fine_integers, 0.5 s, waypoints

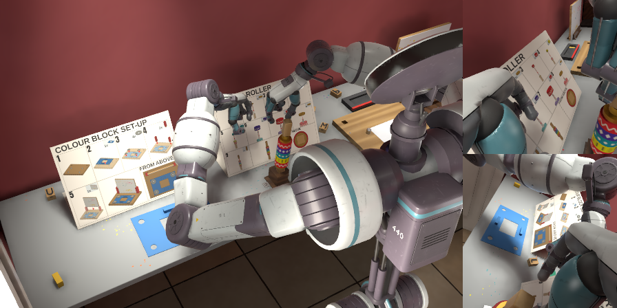R 583 -14 303, 1 1 -100, 16 99 1, 22, tips 15 29 153, 23 88 154, 9 54 93. L 658 79 237, -29 -30 -91, -72 70 0, 34, tips 24 -21 138, 23 -95 140, 9 -54 92. Base. Camera -612 716 1467, 65 -30 -70, -40 -92 2
58253,-1362,30285,2566,31229,117,2200,1524,2869,15286,2253,8800,15443,878,5417,9269,65814,7862,23683,10618,-25228,2311,3360,2351,-2081,13819,2337,-9528,13981,889,-5433,9227,0,0,0

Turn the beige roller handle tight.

55508,-691,30230,1450,31286,132,2583,2351,2503,15374,2242,8790,15444,872,5490,9288,65826,7891,23690,10619,-25231,2306,3365,2266,-2095,13798,2308,-9519,13982,890,-5417,9180,-4,16,3
